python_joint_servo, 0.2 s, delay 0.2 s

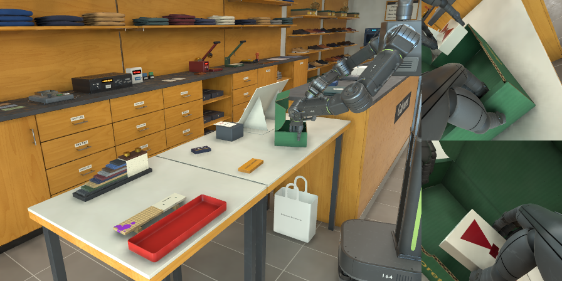R joints 51 32 -86 103 19 -62 67, 491 -42 912, 2 2 -100, 96 29 2, 52, tips 13 7 104, 17 71 105, 3 71 105, -11 71 102, -23 75 92. L joints 33 36 -56 79 83 -55 -65, 470 127 847, 0 -2 -100, -10 99 -2, 5, tips 13 -28 105, 16 -45 106, 3 -46 105, -10 -46 102, -24 -46 92. Torso joints 860. Base. Camera 298 1811 1372, 34 -89 -31, -94 -35 -3
right.servo_j([0.887, 0.562, -1.494, 1.794, 0.325, -1.076, 1.171])
right.gripper.move(0.052)
right.move_thumb(0.013, 0.007, 0.104)
right.move_index(0.017, 0.071, 0.105)
right.move_middle(0.003, 0.071, 0.105)
right.move_ring(-0.011, 0.071, 0.102)
right.move_little(-0.023, 0.075, 0.092)
left.servo_j([0.578, 0.620, -0.978, 1.378, 1.453, -0.966, -1.127])
left.gripper.move(0.005)
left.move_thumb(0.013, -0.028, 0.105)
left.move_index(0.016, -0.045, 0.106)
left.move_middle(0.003, -0.046, 0.105)
left.move_ring(-0.010, -0.046, 0.102)
left.move_little(-0.024, -0.046, 0.092)
torso.move(0.860)
base.move(0.000, 0.000, 0.000)

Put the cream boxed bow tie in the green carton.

right.servo_j([0.892, 0.341, -1.492, 1.621, 0.264, -1.230, 1.331])
right.gripper.move(0.037)
right.move_thumb(0.012, 0.025, 0.103)
right.move_index(0.017, 0.061, 0.104)
right.move_middle(0.003, 0.066, 0.104)
right.move_ring(-0.010, 0.068, 0.102)
left.servo_j([0.576, 0.621, -0.978, 1.380, 1.451, -0.962, -1.125])
left.gripper.move(0.000)
left.move_thumb(0.015, -0.047, 0.098)
left.move_index(0.016, -0.033, 0.102)
left.move_middle(0.003, -0.041, 0.103)
left.move_ring(-0.010, -0.044, 0.101)
left.move_little(-0.023, -0.044, 0.091)
base.move(0.000, 0.000, 0.001)
